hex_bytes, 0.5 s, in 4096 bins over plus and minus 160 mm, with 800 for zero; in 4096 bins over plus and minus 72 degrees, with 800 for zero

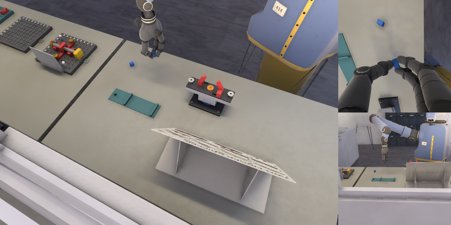R -122 788 814, -1 100 -1, 64 2 77, 3, tips 0 -13 176, 15 15 178, -15 10 177. Base. Camera 1746, -5 85 52, 100 6 0

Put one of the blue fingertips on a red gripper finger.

2457E54707FF7FCB4DFFF8008177FF8007F27FA8007F07F5800800800
